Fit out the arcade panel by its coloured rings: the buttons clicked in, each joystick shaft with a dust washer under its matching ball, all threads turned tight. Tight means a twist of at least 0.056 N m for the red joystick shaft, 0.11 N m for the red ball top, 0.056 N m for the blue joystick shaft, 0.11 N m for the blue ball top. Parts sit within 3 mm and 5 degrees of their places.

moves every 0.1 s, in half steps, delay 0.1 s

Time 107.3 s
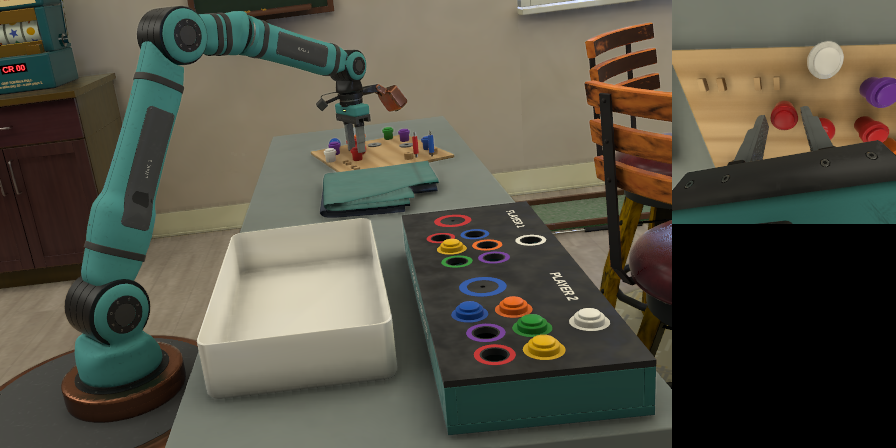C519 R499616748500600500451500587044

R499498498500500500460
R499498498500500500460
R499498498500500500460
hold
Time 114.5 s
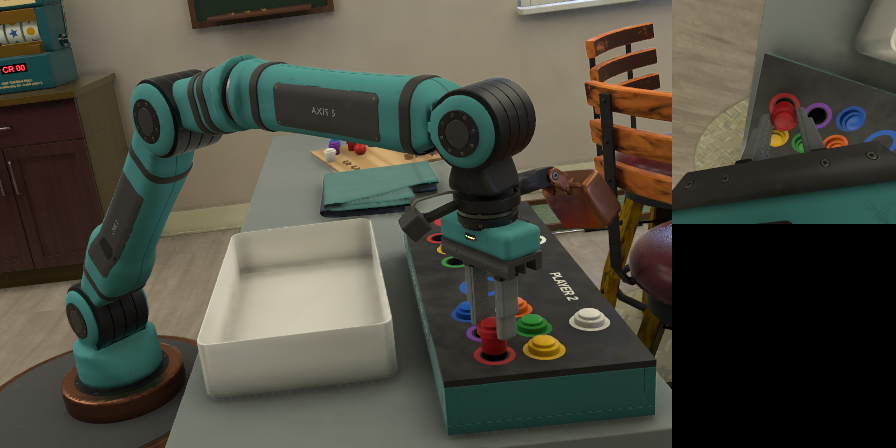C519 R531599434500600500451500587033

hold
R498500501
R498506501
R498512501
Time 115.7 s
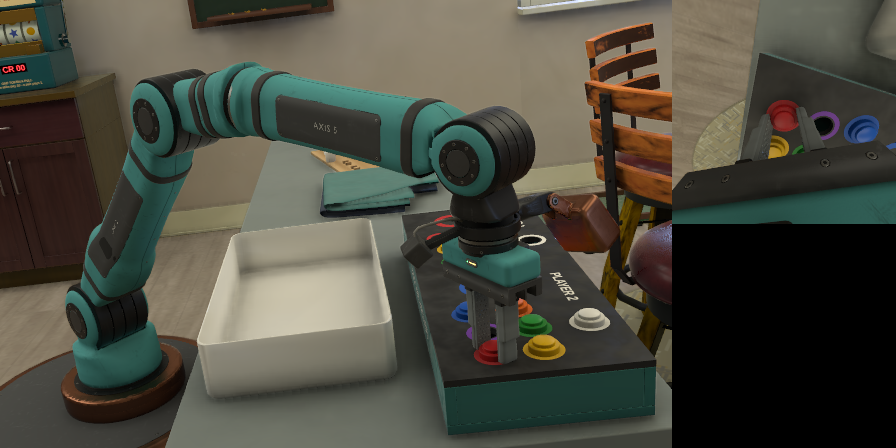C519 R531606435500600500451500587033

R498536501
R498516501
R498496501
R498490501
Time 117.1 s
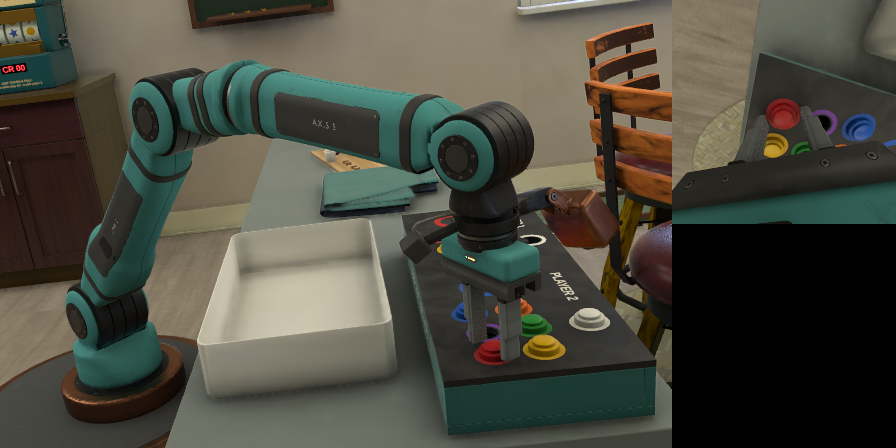C519 R531605435500600500451500587044

R500438529
R504438572
R507452613
R508470640
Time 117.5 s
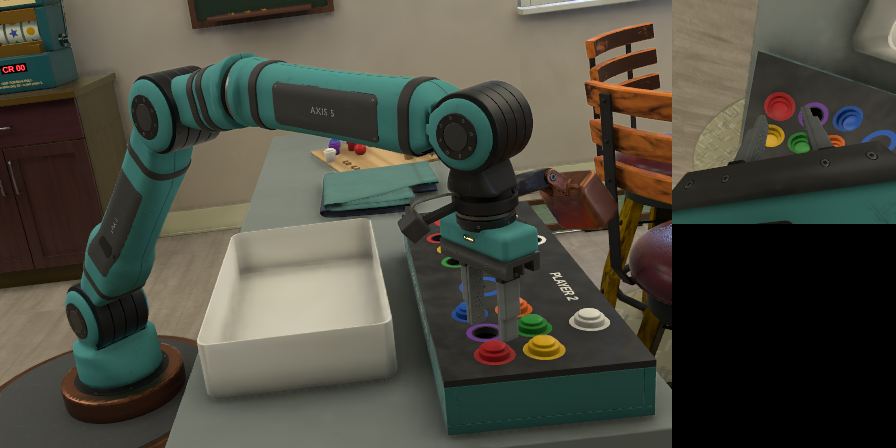C519 R531599438500600500451500587044

R508484650
R507492653
R508496655
R506496656
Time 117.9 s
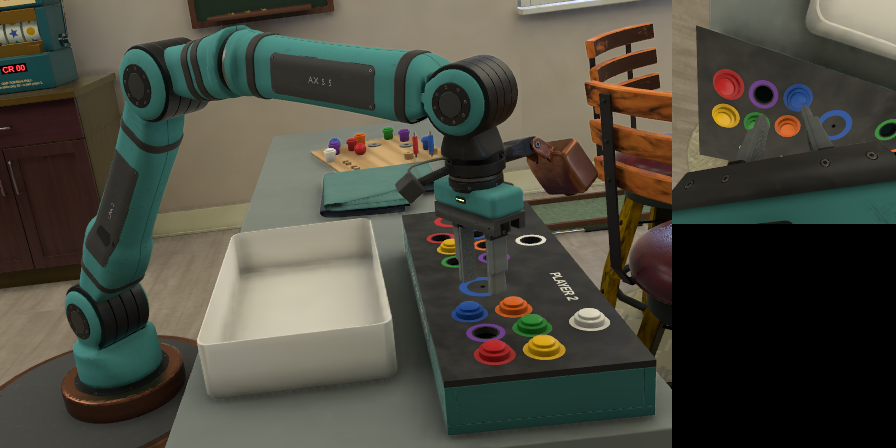C519 R533595460500600500451500587044

R507496658
R506496656
R508496655
R508496655
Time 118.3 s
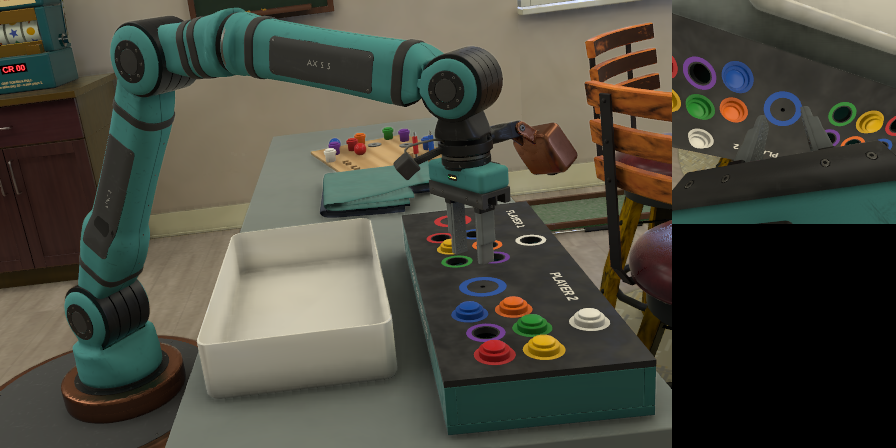C519 R534595484500600500451500587044

R508496655
R508496655
R508496655
R508496655
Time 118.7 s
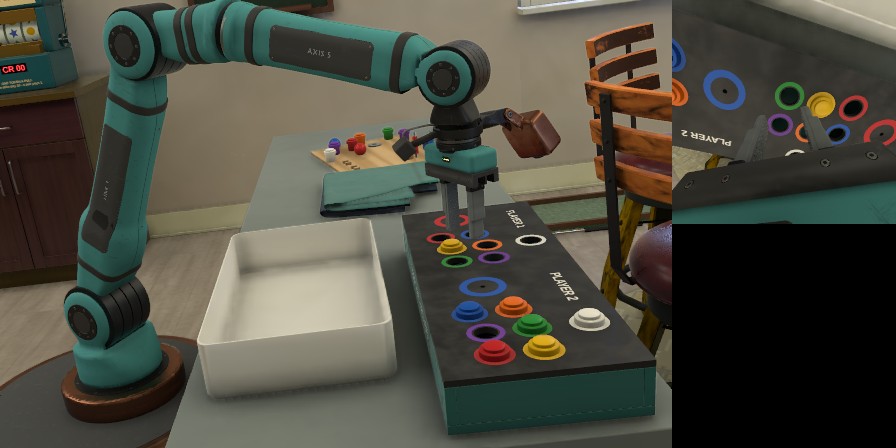C519 R536595508500600500451500587044

R508496655
R506496656
R508498655
R508498655
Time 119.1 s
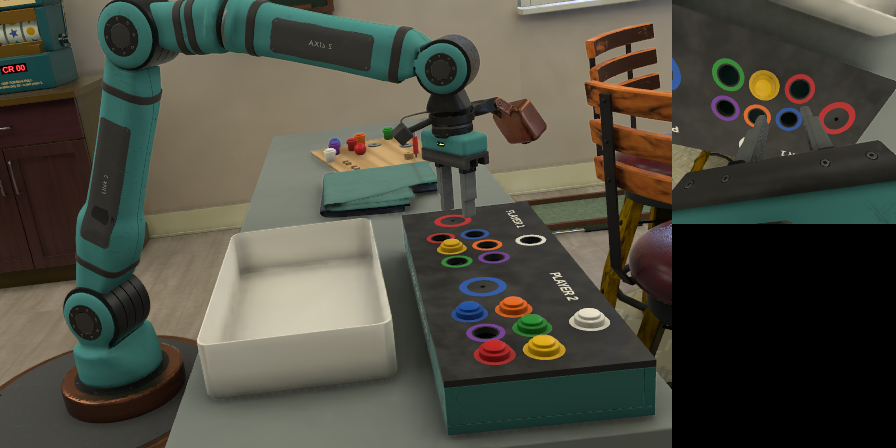C519 R537595532500600500451500587044

R508498655
R508496655
R508496655
R508498655
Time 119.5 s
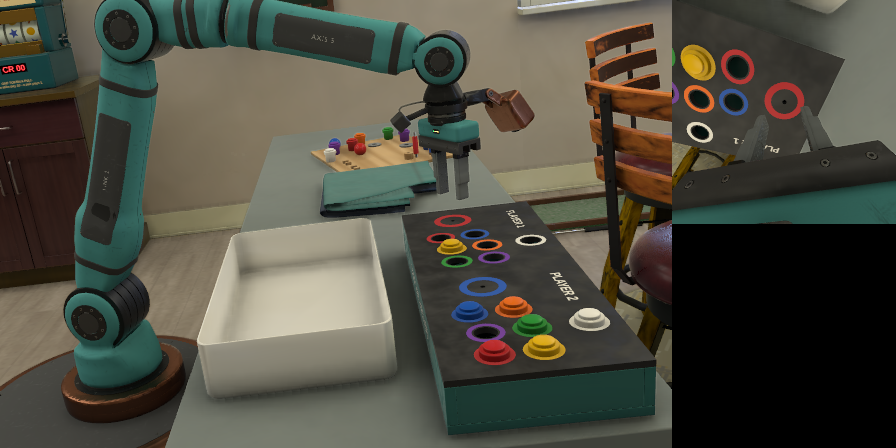C519 R538595553500600500451500587044

R509496657
R507496658
R506496656
R506498656
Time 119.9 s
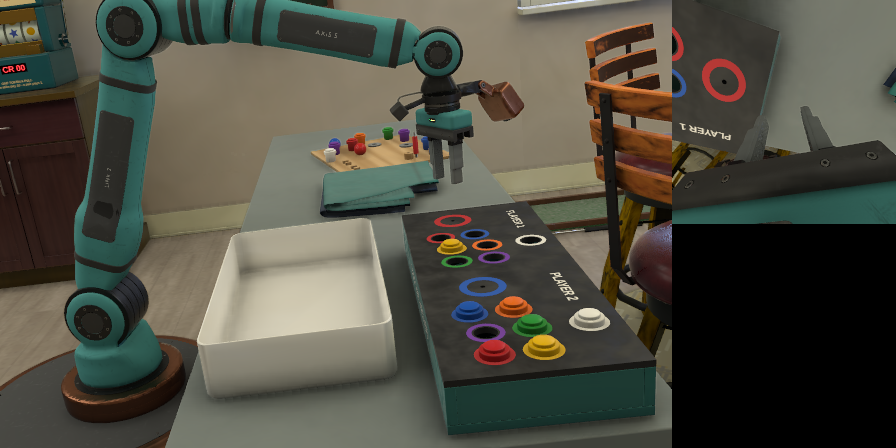C519 R540595577500600500451500587044

R508498655
R508498655
R508498655
R508498655
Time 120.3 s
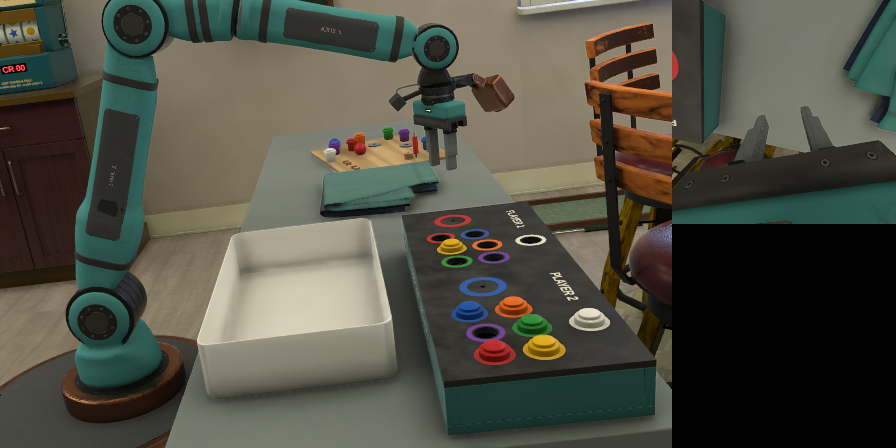C519 R541595604500600500451500587044

R508496655
R510496654
R510496654
R510498654
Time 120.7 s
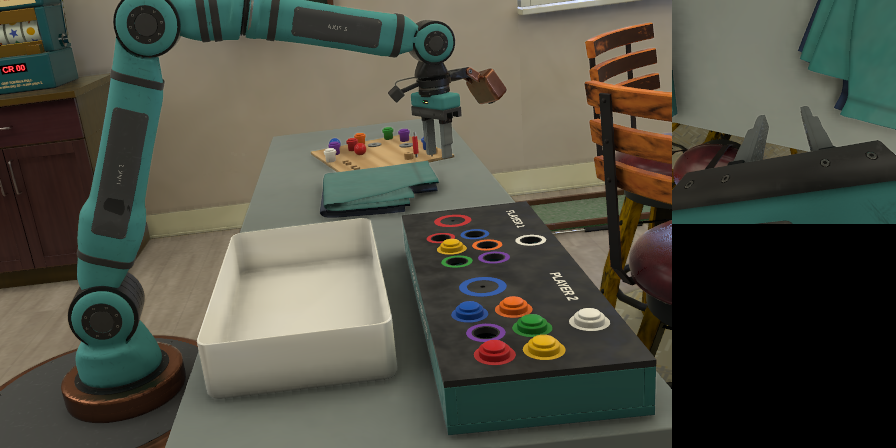C519 R542595625500600500451500587044

R508498655
R507498653
R507498653
R507498653
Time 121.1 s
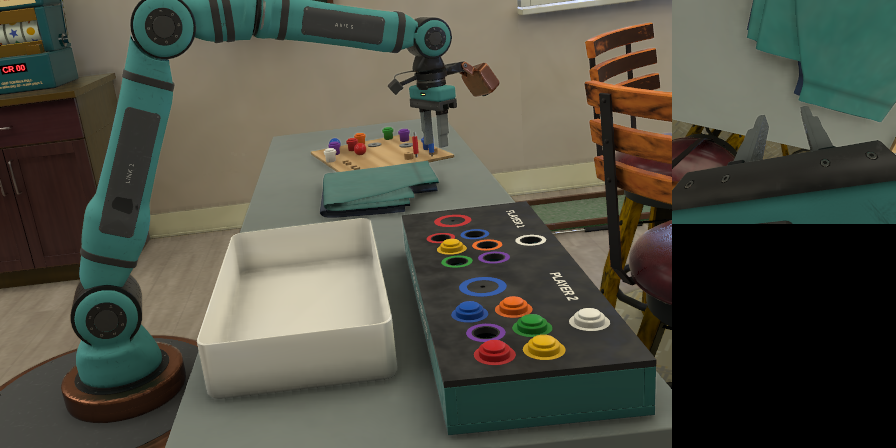C519 R544595649500600499451500587044

R509498652
R509498652
R509498652
R507498653
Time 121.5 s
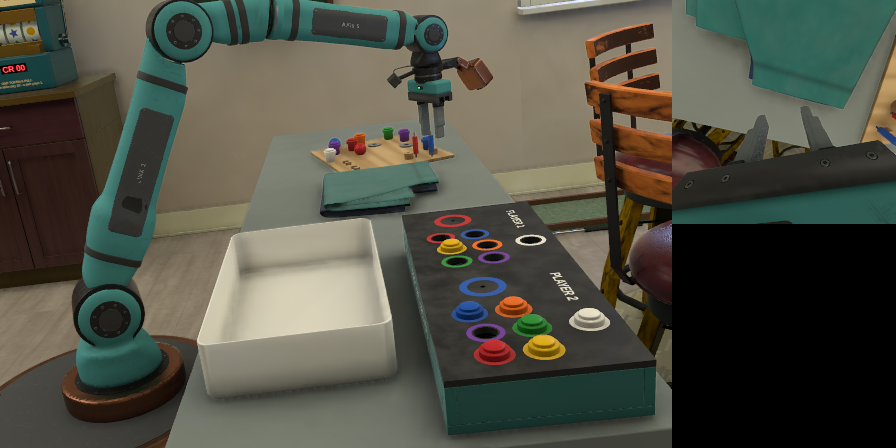C519 R545595676500600499451500587044

R507498653
R509498652
R509498652
R509496652
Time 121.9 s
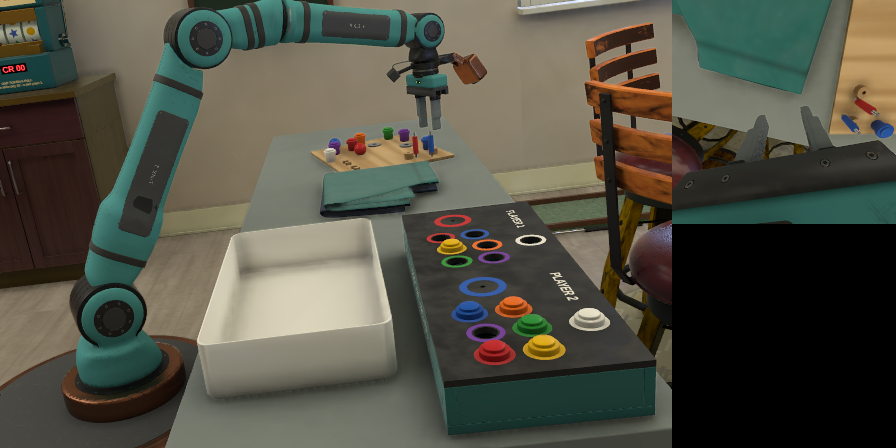C519 R546595700500600499451500587044

R509496652
R509496652
R509502652
R508508650
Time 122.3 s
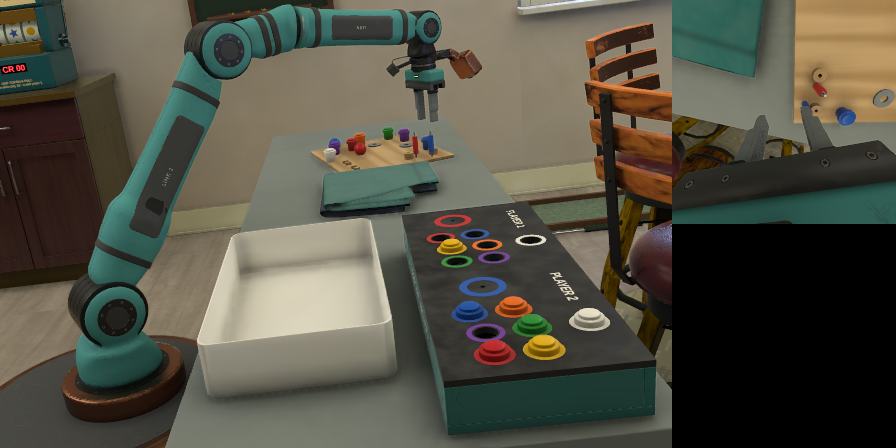C519 R548595724500600499451500587044

R508528643
R506552630
R505570602
R502576565
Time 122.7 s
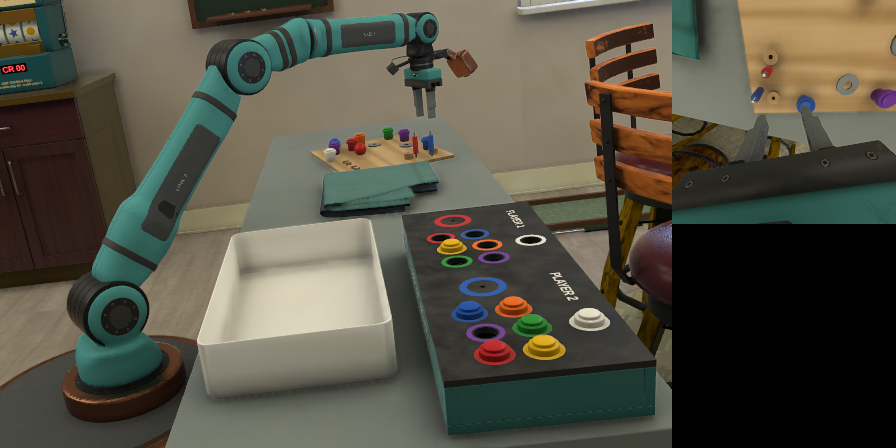C519 R549599747500600500451500587044

R500562533
R499538510
hold
hold
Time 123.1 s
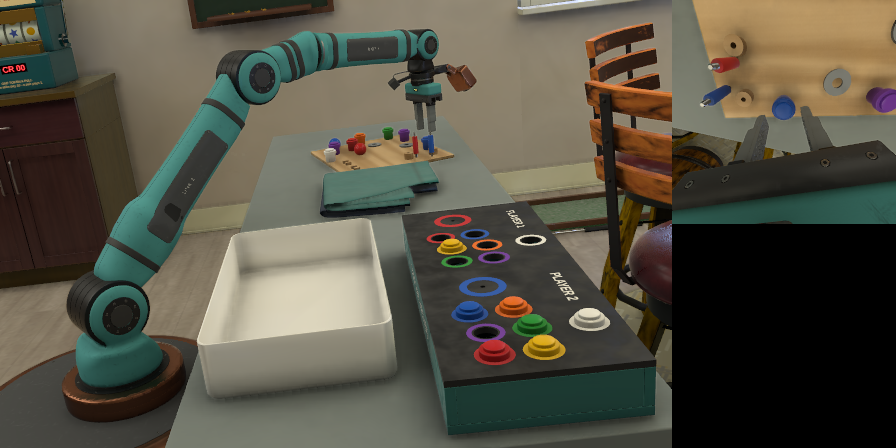C519 R550610756500600500451500587044

hold
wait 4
R499496496
hold
hold
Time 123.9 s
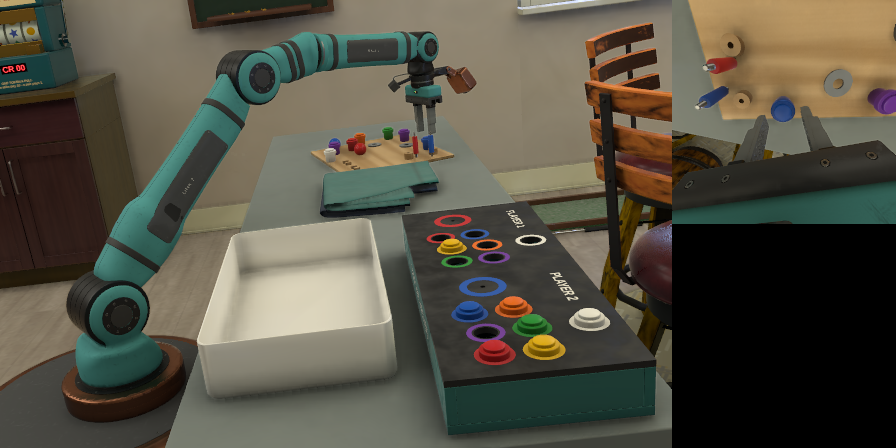C519 R550611756500600500451500587044

hold
hold
R499510498
R499524498
R499532498
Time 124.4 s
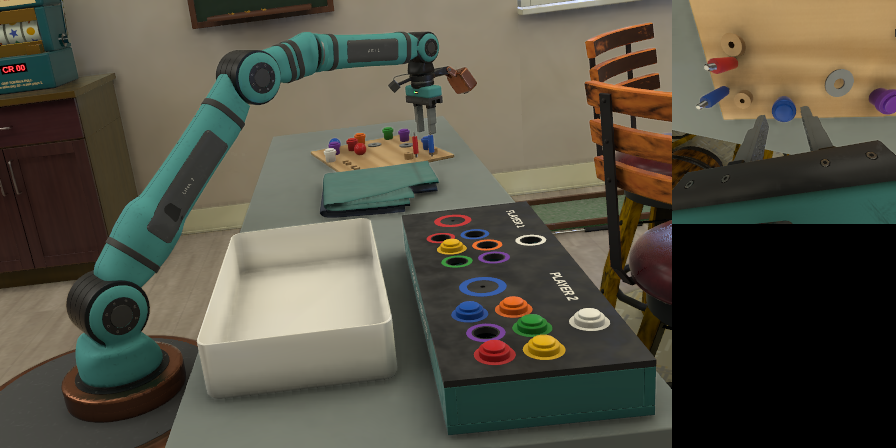C519 R550611755500600500451500587044

R498530497
R498518497
hold
hold
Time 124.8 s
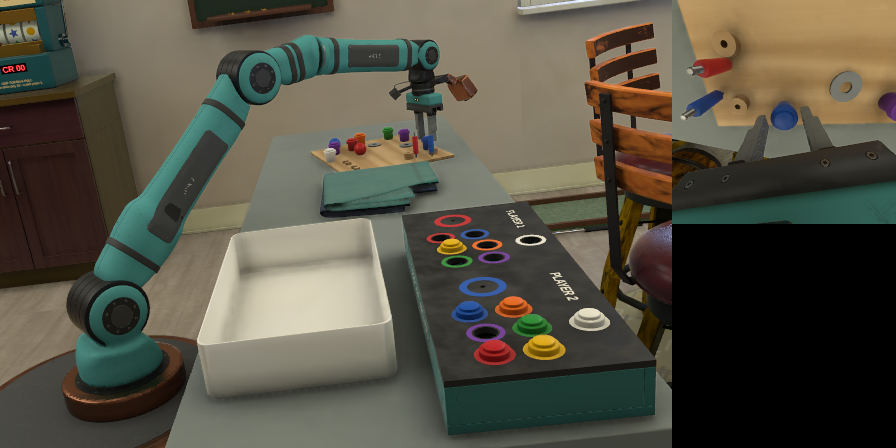C519 R550616755500600500451500587044

hold
R499496498500500500460
R499496498500500500460
R499496498500500500462
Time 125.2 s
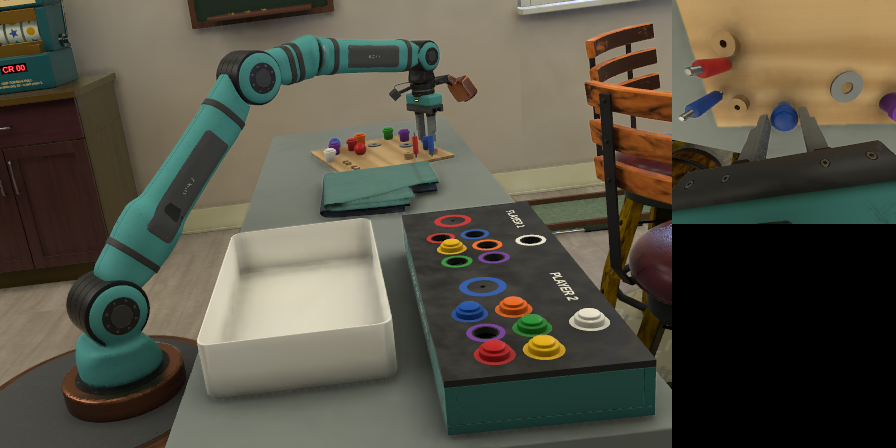C519 R550616755500600500451500587034

hold
R498482497
R499456496
R498424482
R498396461
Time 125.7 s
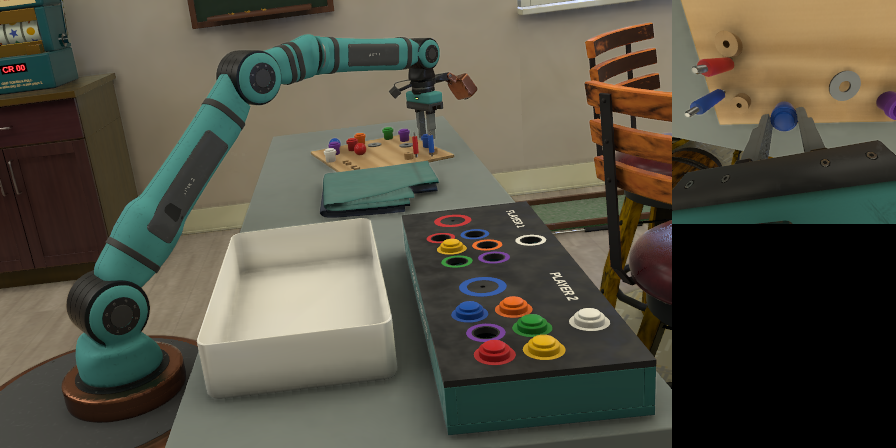C519 R550613755500600500451500587033

R495390430
R495402398
R493428373
R493450358
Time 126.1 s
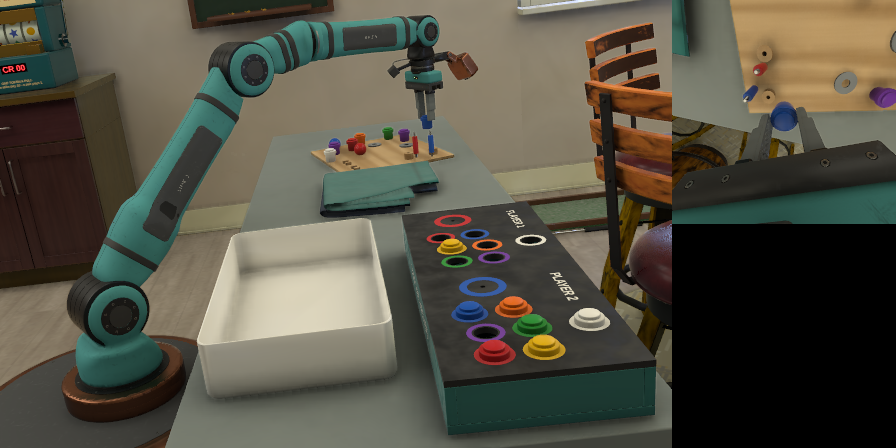C519 R550598745500600500451500587033

R492470350
R491482348
R492492345
R492494345
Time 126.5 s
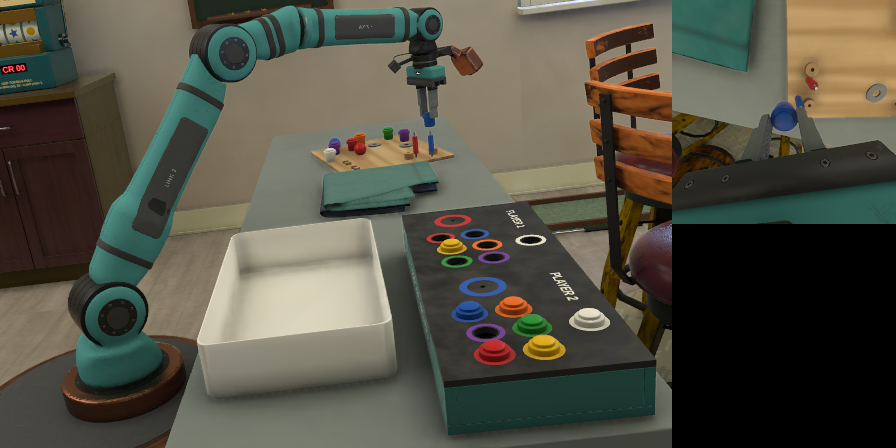C519 R549594722500600500451500587033

R492496345
R492496345
R492496345
R492496345
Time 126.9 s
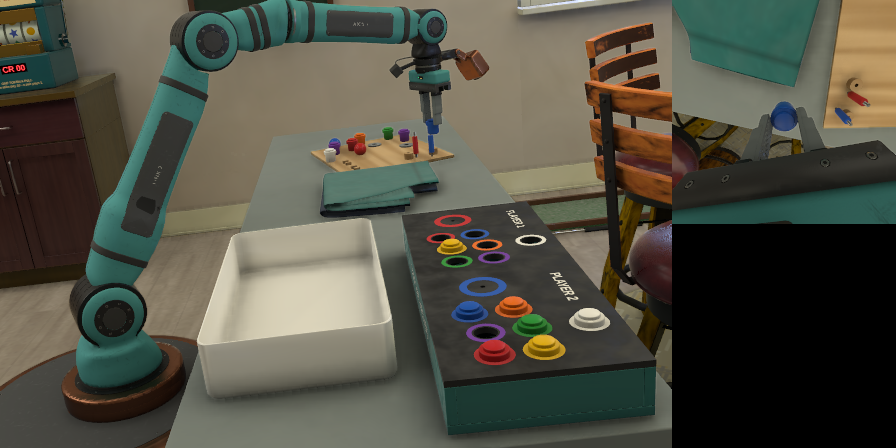C519 R548594698500600500451500587033

R492496345
R492496345
R492496345
R492498345
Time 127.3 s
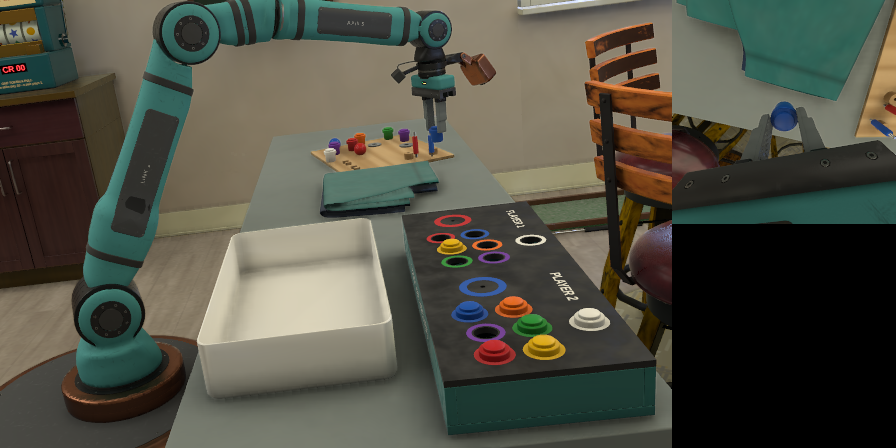C519 R548593674500600500451500587033

R492496345
R492498345
R492496345
R493498347
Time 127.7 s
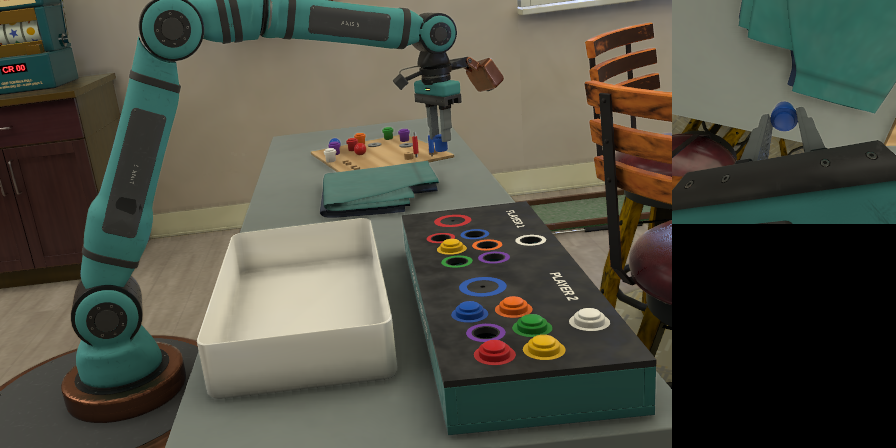C519 R547593650500600500451500587033

R493498347
R491496348
R490498346
R490496346
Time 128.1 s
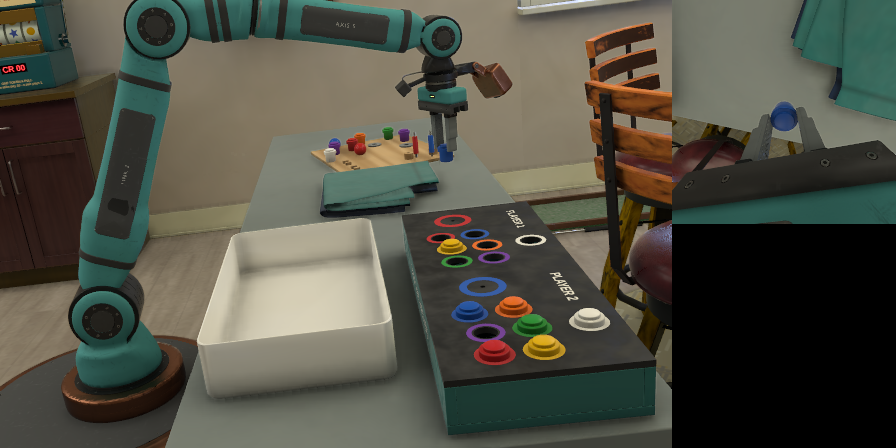C519 R546593626500600501451499587033

R493496347
R493496347
R493498347
R491498348
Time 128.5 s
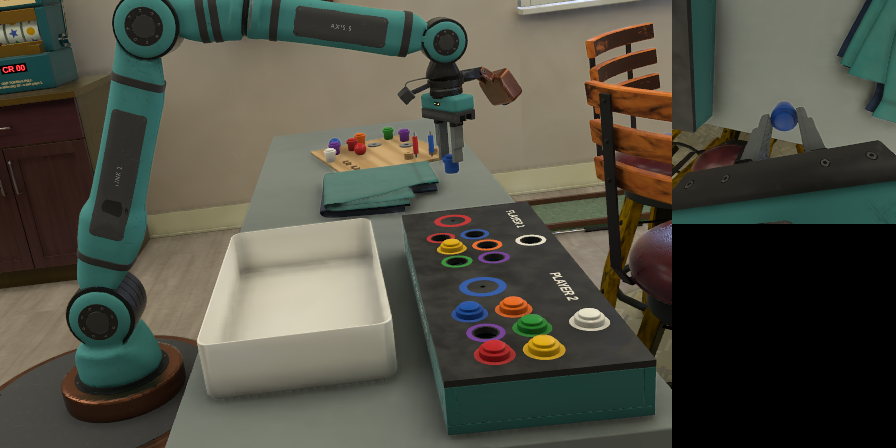C519 R546593603500600501451499587033

R491498348
R491498348
R491498348
R491496348
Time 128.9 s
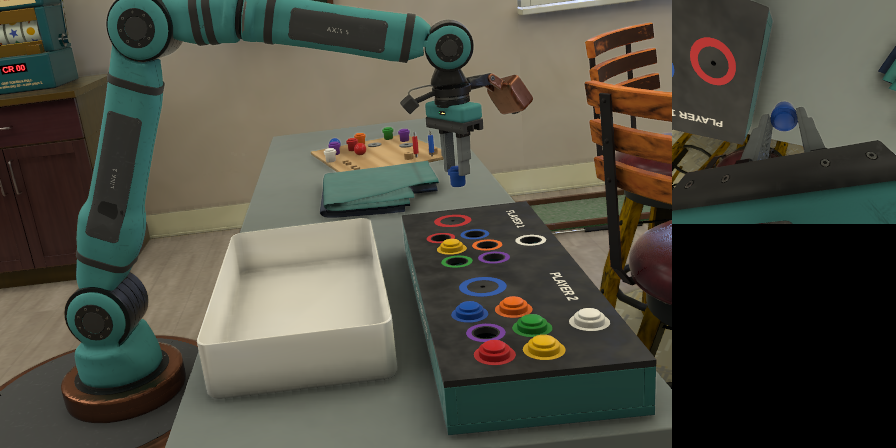C519 R545593582500600501451499587033

R491496348
R492496350
R492500350
R492506352
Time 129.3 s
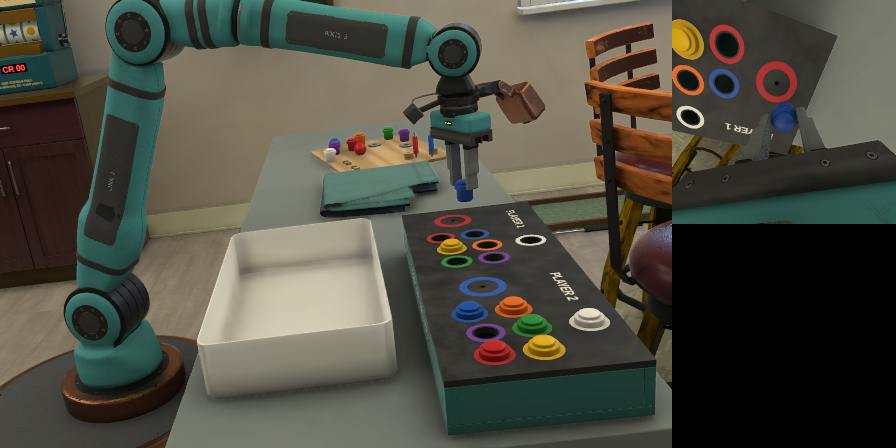C519 R544593555500600501451499587033

R493516368
R494526399
R494530437
R496522469
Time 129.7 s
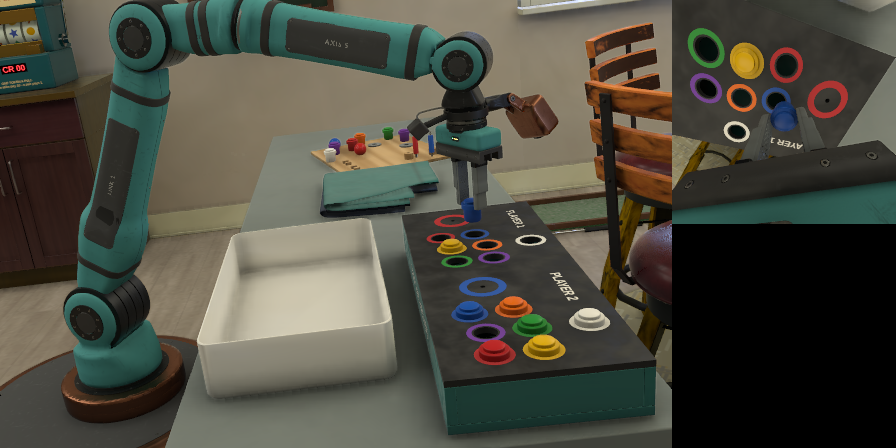C519 R544596535500600501451499587033

hold
hold
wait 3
R498496504
hold
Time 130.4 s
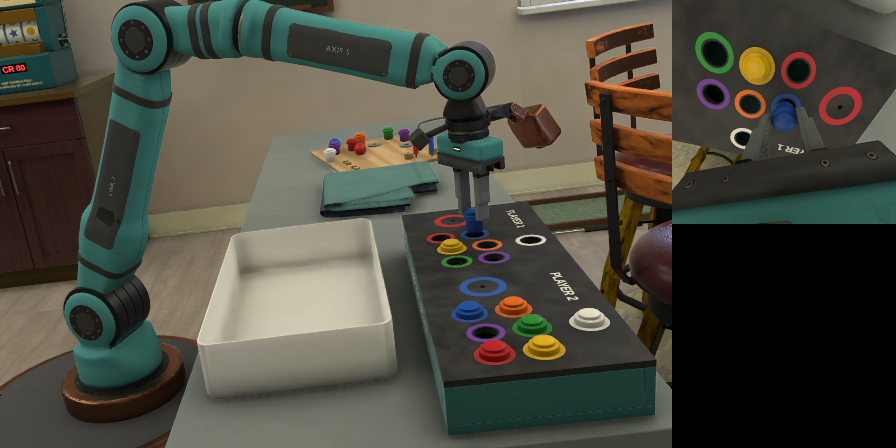C519 R543599532500600500451500587033

R496498505
hold
hold
hold
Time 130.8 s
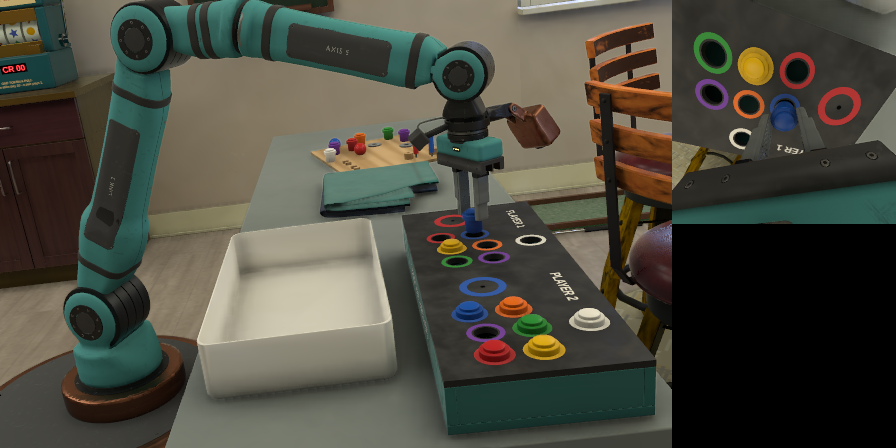C519 R543599533500600500451500587033

R499500503
R501504504
R501510504
R499518503
R498528501
R498538501
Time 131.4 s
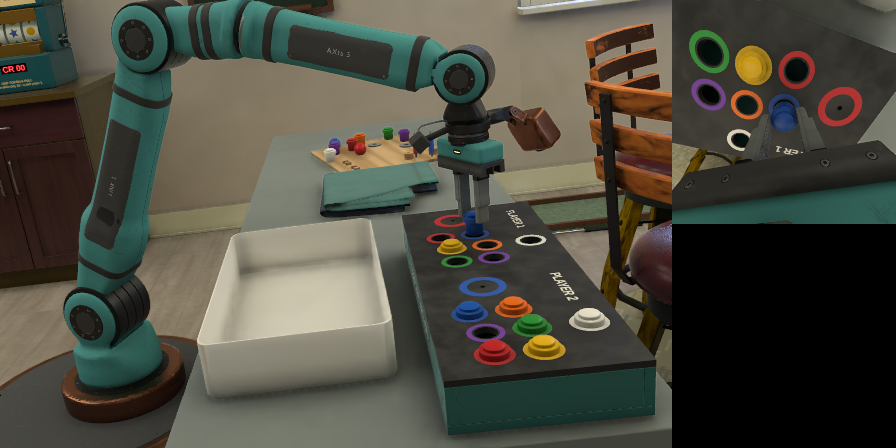C519 R543600533500600500451500587033

R498544501
R497546502
R497538502
R498536501
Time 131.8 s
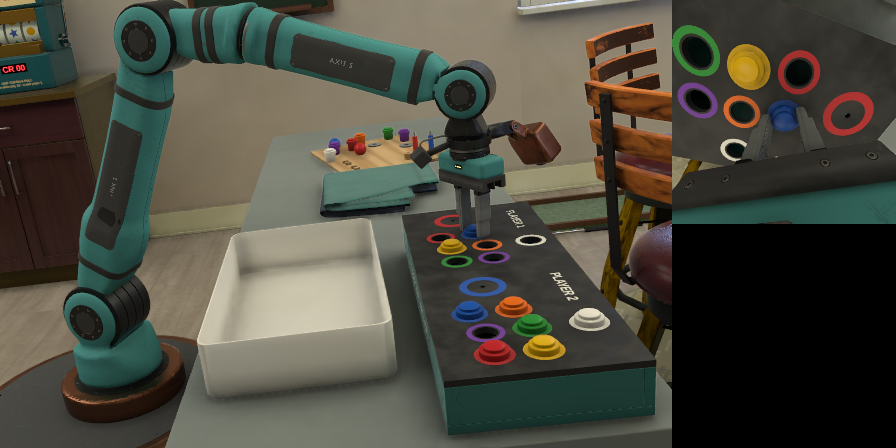C519 R543606533500600500451500587033

R498540501
R498536501
R498516501
R498496501
R498490501
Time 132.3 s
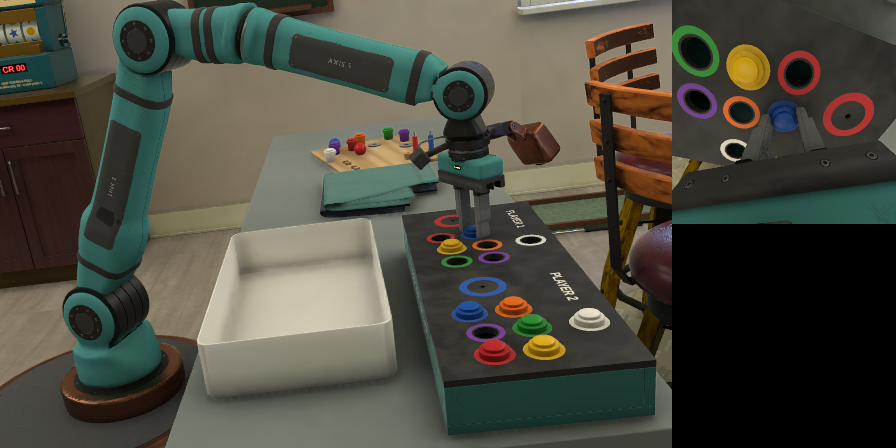C519 R543606533501600500451500587033

R498488501
hold
hold
hold
R498488501500500500511
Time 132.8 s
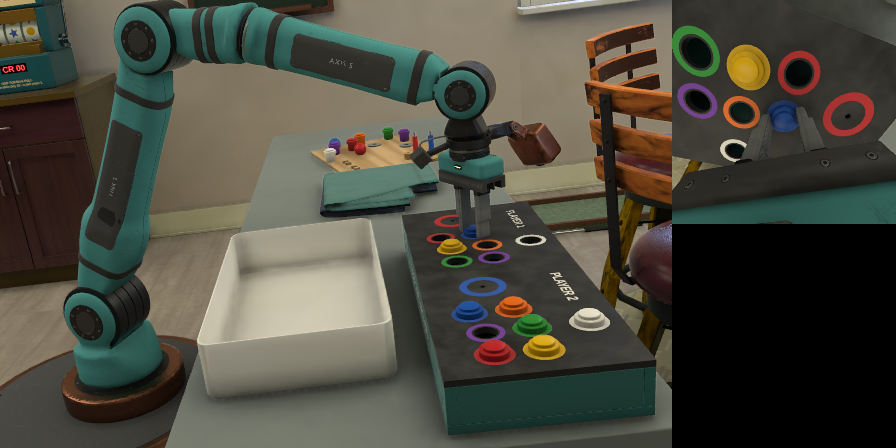C519 R543606533500600500451500587033

hold
hold
hold
R498484504
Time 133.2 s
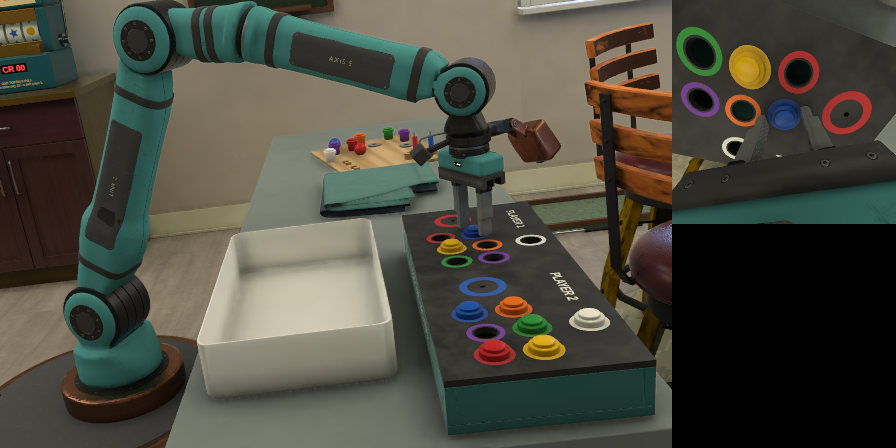C519 R543605533500600500451500587044

R497456507
R491438530
R479438571
R468454612
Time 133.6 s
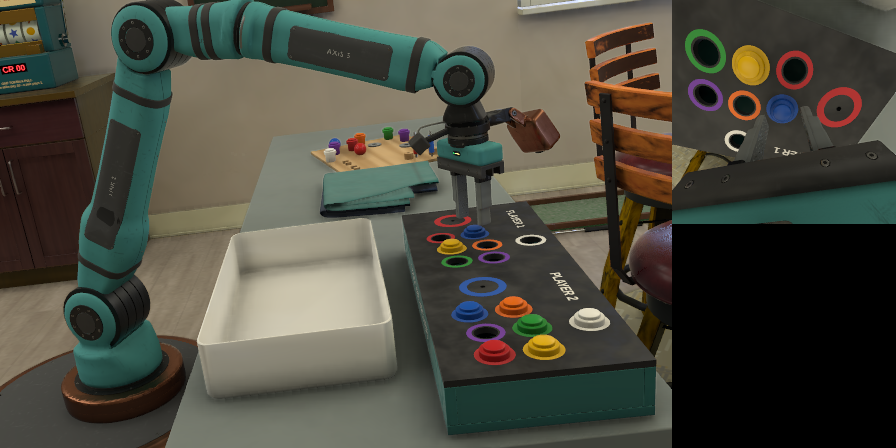C519 R543600535500600500451500587044

R461472638
R456486648
R455492651
R455496651
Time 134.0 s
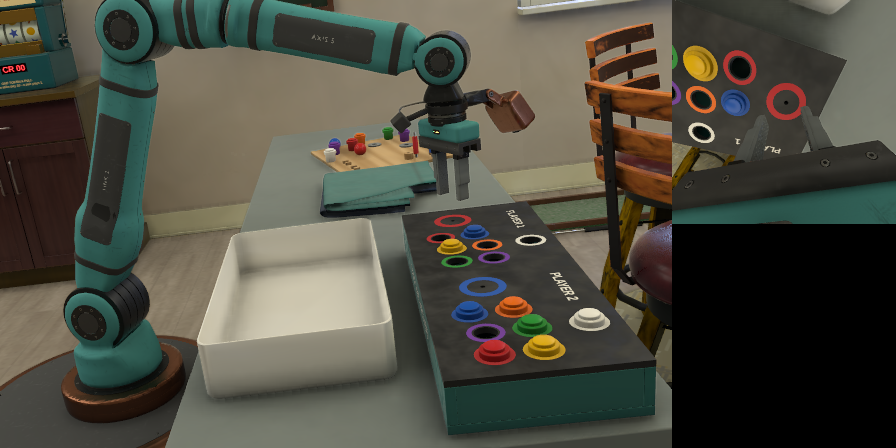C519 R538595552500600499451500587044

R456496653
R456498653
R456496653
R455498651
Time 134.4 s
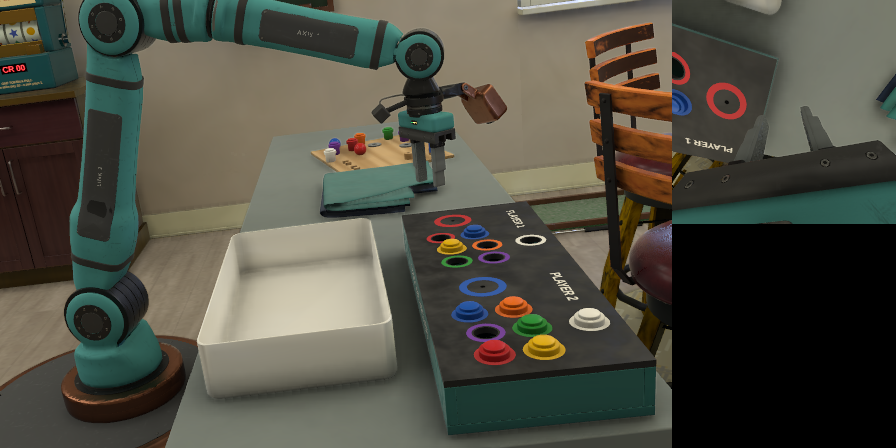C519 R531595578500600499451501587044

R455496651
R455498651
R456496653
R456498653
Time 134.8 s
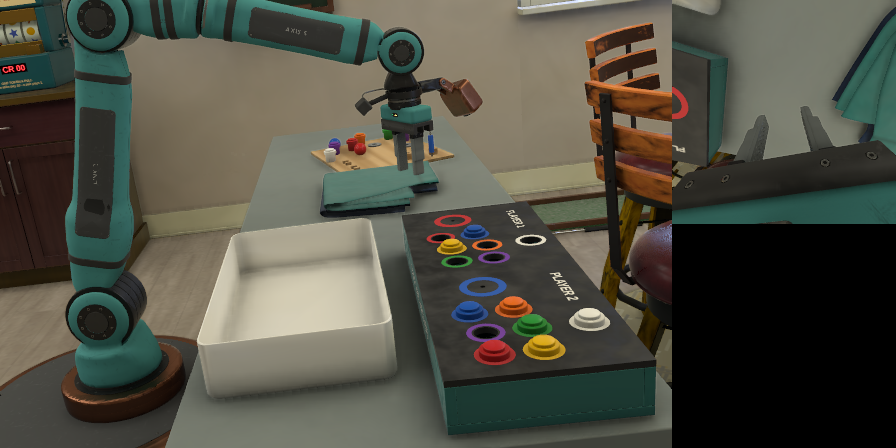C519 R525595599500600499451501587044

R456498653
R455498651
R457498650
R457498650
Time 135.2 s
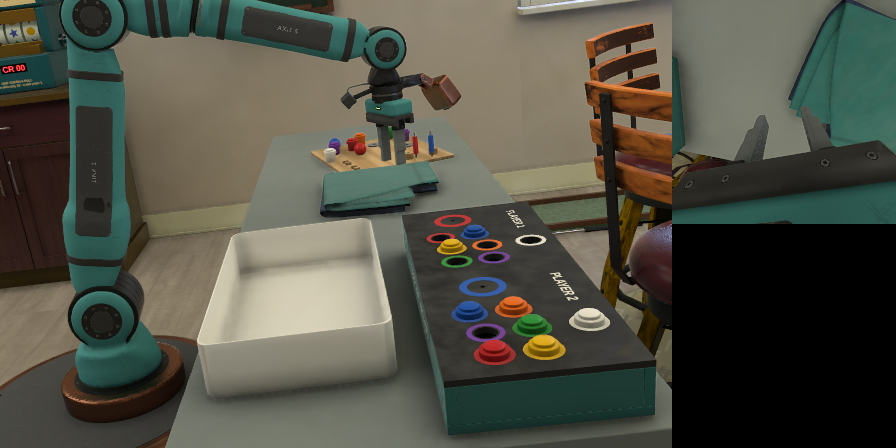C519 R517595625500600499451501587044

R457498650
R455498651
R455496651
R455496651
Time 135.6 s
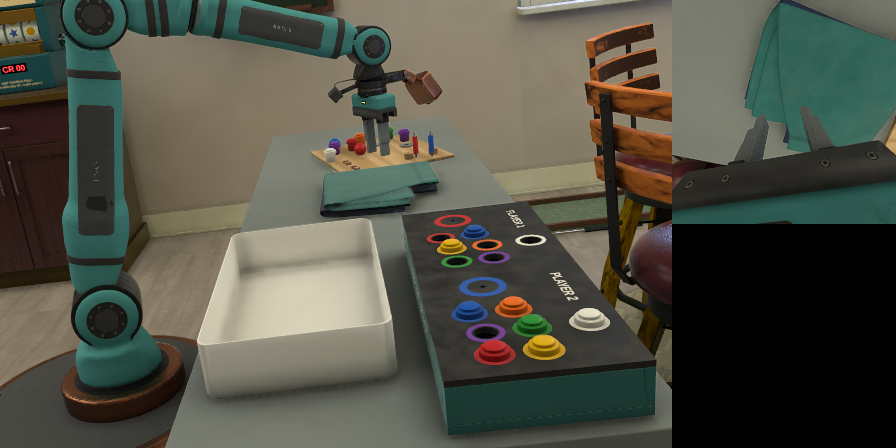C519 R510595649500600499451501587044

R458496652
R458498652
R458498652
R457498650
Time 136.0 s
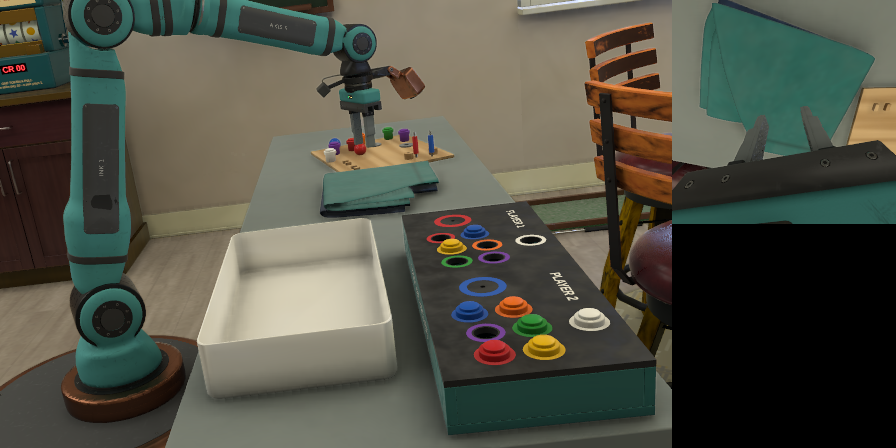C519 R504595672500600499451501587044

R457498650
R457498650
R457498650
R457498650
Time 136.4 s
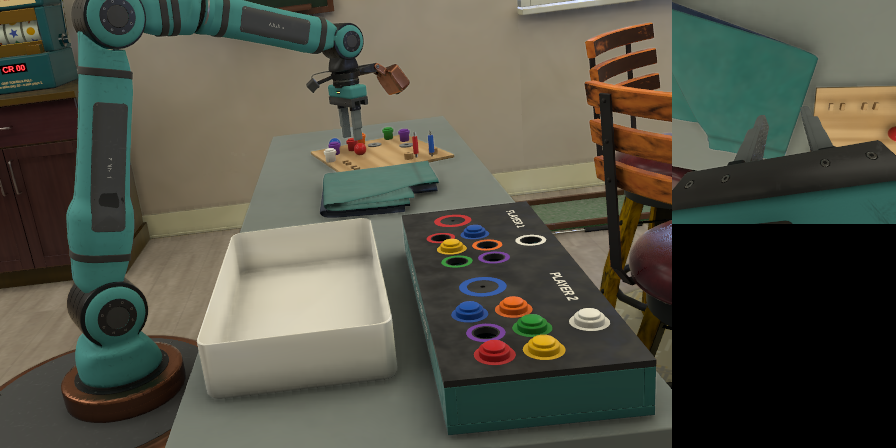C519 R497595696500600499451501587044

R457498650
R457496650
R457496650
R458500647
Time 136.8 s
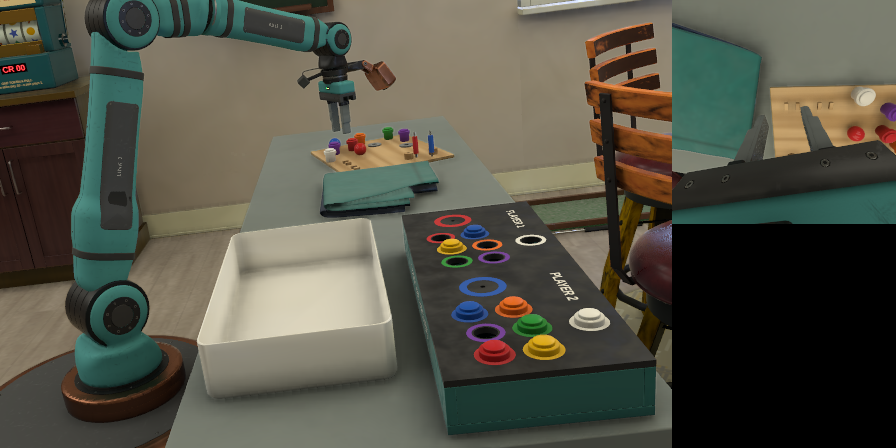C519 R490595720500600499451501587044

R458508647
R460526641
R463550629
R469570602
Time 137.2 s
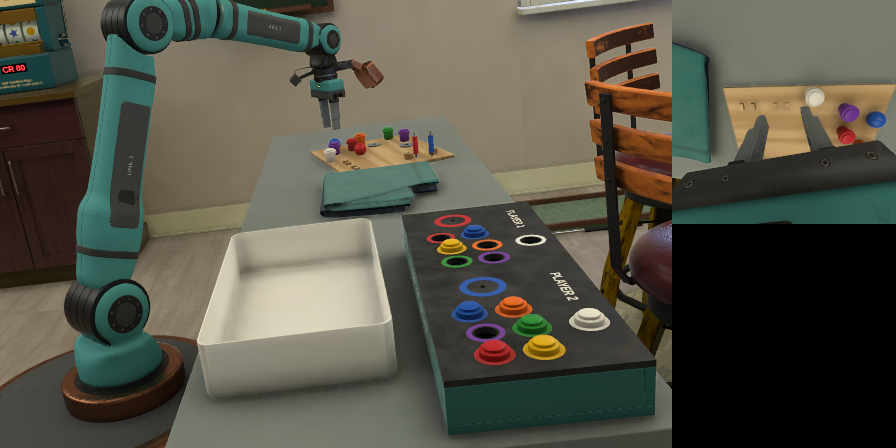C519 R484596740500600499451501587044

R479578566
R489564534
R495540510
R497516502
